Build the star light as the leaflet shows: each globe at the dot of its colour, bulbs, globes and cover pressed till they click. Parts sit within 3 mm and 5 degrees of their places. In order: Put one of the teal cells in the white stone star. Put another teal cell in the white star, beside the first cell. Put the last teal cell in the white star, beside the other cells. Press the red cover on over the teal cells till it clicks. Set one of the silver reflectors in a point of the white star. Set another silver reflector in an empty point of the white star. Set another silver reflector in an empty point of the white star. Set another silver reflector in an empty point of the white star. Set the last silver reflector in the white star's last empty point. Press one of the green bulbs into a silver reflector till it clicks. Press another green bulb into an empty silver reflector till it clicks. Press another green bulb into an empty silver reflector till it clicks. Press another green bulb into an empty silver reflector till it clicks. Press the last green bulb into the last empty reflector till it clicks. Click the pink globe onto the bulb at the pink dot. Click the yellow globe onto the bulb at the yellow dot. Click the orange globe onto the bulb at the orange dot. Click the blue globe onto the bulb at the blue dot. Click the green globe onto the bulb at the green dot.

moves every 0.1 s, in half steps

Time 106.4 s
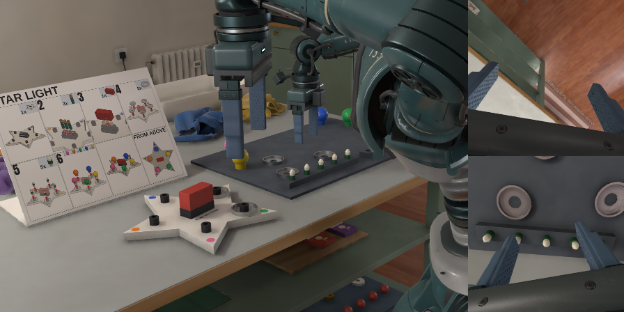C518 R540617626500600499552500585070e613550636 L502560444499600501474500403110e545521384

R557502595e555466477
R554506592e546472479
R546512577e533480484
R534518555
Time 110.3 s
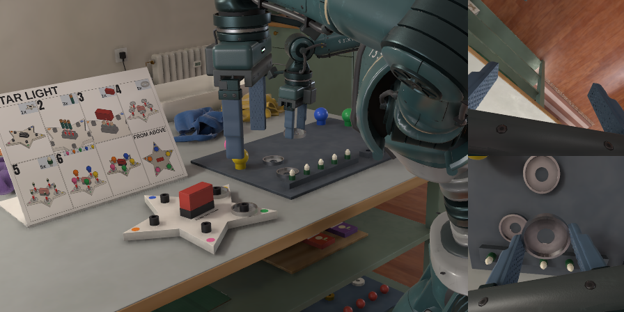C518 R531616632493600504552500585054e609553638 L502560444499600500474500403110e545521384

R407500433503500506500
R409500434503500506500e401552505
R409500434503500506500e399544498
R409498434503500506500
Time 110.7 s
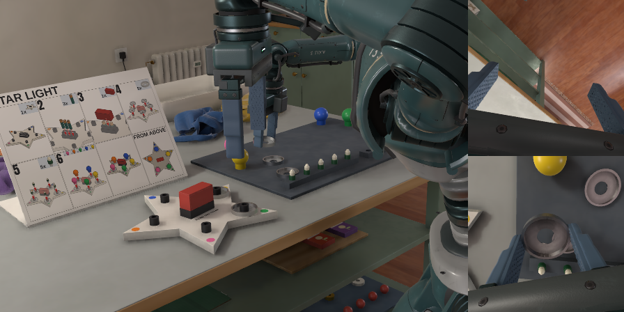C518 R512616618490599507552499585054e588565639 L502560444499600500474500403110e545521384

R410500432503500506500
R410500432503498506500
R410500432503498506500
R409500434503500506500
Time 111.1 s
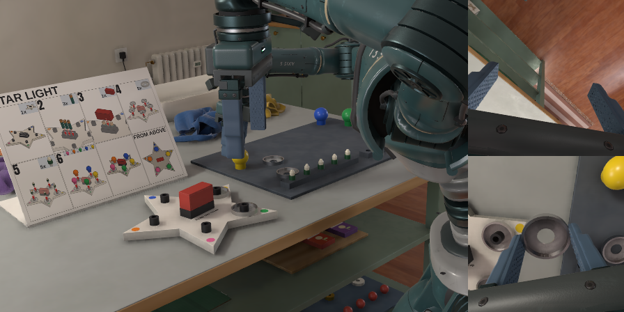C518 R492616604487599509552499586054e566572633 L502560444499600500474500403110e545521384

R407500433505500507500
R407498433505500507500
R410500432502500507500
R410502435502500507500
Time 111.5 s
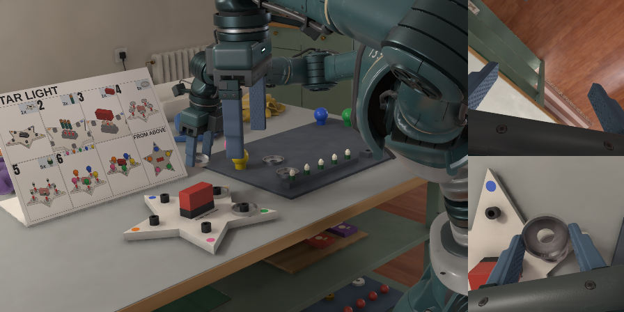C518 R473616590483598511552499585054e545575622 L502560444499600500474500403110e545521384

R416516441503500506500
R428530449503500506500
R453540466503500506500
R477540484
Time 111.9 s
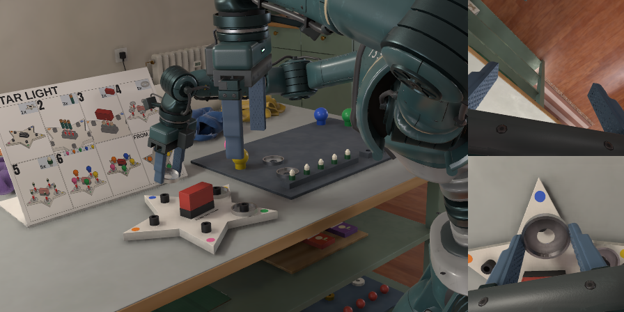C518 R458621579480597514552498585054e533577609 L502560444499600500474500403110e545521384

R493532496
R500522500
R500512500
R499508501
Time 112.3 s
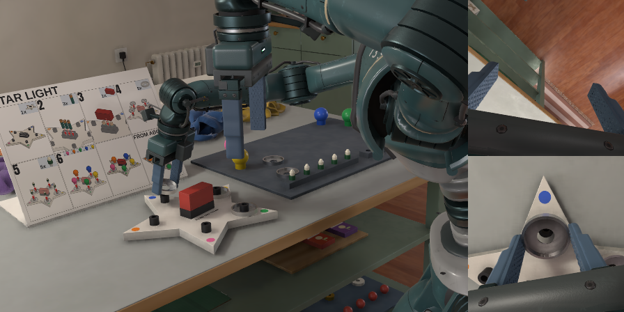C518 R457626578479597514552499585054e533579608 L502560444499600500474500403110e545521384

hold
hold
hold
R500506500
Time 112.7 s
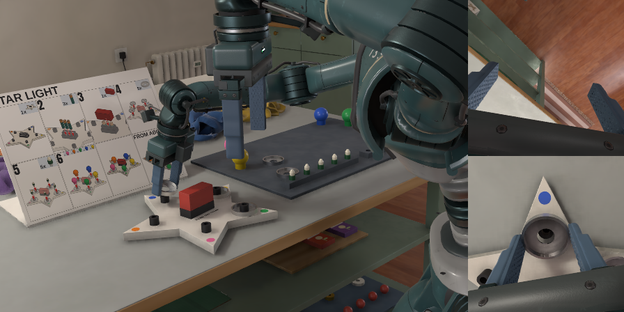C518 R457627578479597514552499585054e533579608 L502560444499600500474500403110e545521384

R500514500
R500516500
R500512500
R500508500
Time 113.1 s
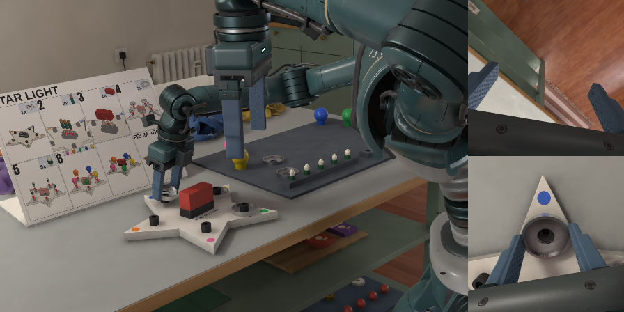C518 R457630579479597514552499585054e533580608 L502560444499600500474500403110e545521384

hold
R497502500
R496502502
R494500503
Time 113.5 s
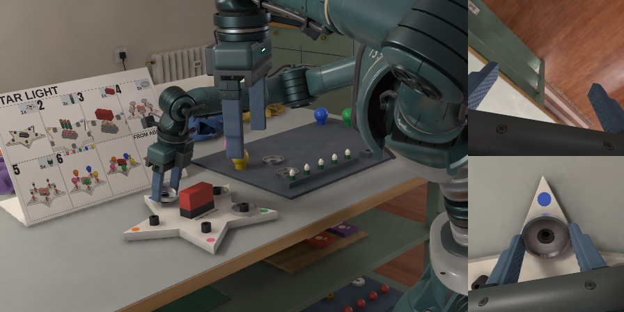C518 R456630579479597514552499585054e533580607 L502560444499600500474500403110e545521384

R494500503
R496502502496500496500
R497502503491500489500
R499504501489500482500
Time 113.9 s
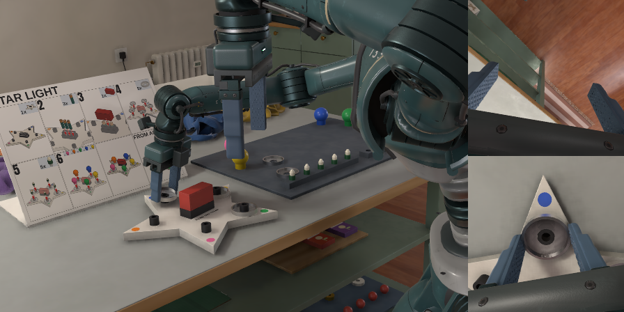C518 R456631579485598509552500586054e532580606 L502560444499600500474500403110e545521384

R501506501488500481500
R500508500489500482500
R500510500491500483500
R500510500494500489500
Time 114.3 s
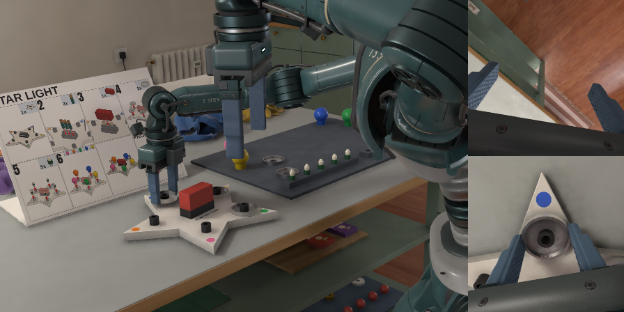C518 R456633579498600502552500585054e529579602 L502560444499600500474500403110e545521384

R500510500495500493500
R500508500
R500506500
R501504501
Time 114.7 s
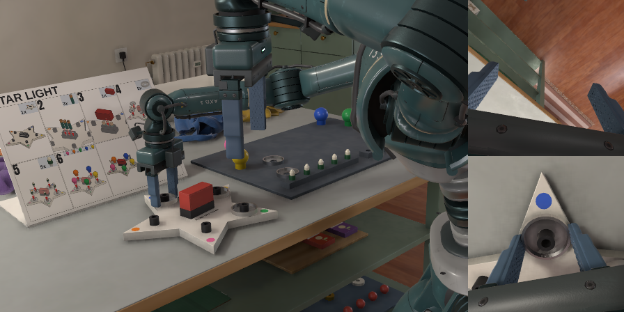C518 R456634579500600500552500586054e528579600 L502560444499600500474500403110e545521384

hold
hold
hold
R500502500500500500516
hold
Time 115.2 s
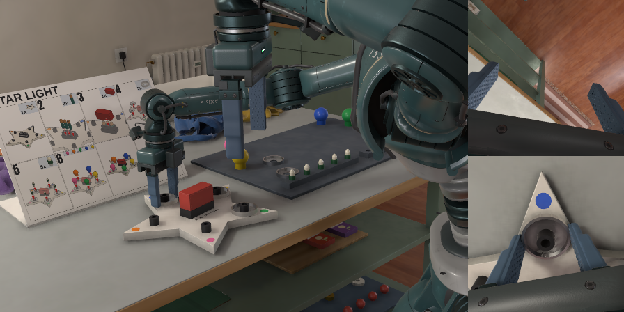C518 R456634579499600500552500586058e528579601 L502560444499600500474500403110e545521384

hold
hold
hold
hold
R501490501
